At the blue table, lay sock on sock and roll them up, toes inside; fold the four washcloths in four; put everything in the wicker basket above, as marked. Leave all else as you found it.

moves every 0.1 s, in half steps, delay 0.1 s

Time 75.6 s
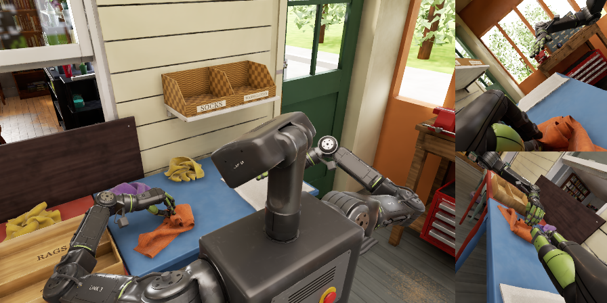C527 R545656486466594496407466490030t555604574i527643596m504654602r482645598l460623586e630646443 L450669469552581527428558462000t513462625i521450626m504450626r487453622l472451609e408648375

hold
hold
hold
hold
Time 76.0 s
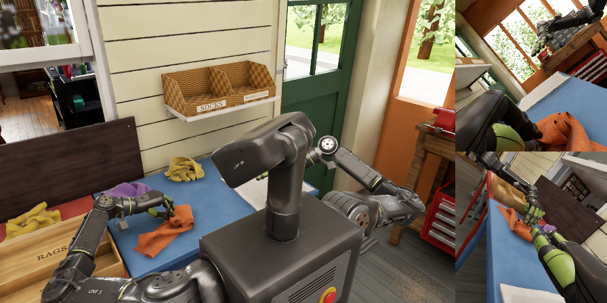C527 R545656486466594497407466490030t555604574i527643596m504654602r482645598l460623586e630646443 L449670468551581529429559461000t513462625i521450626m504450626r487453622l472451609e408649374

L502496499500502500500
L506494501500504500500
L510492505500506500500
L517490508501508497500
L521492510501510497500
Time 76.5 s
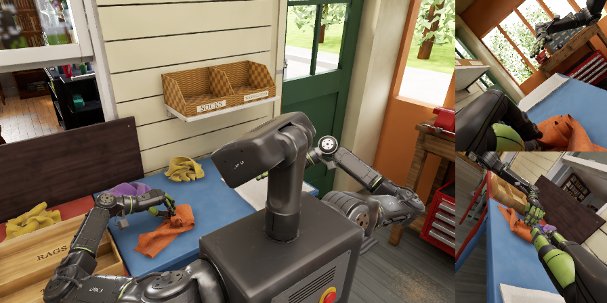C527 R545656486466594497407466490030t555604574i527643596m504654602r482645598l460623586e630646443 L450669469552581527428559463000t513462625i521450626m504450626r487453622l472451609e409649376

L521494510502512499500
L521496510502512499500
L521498508501510497500
L521500508499508498500
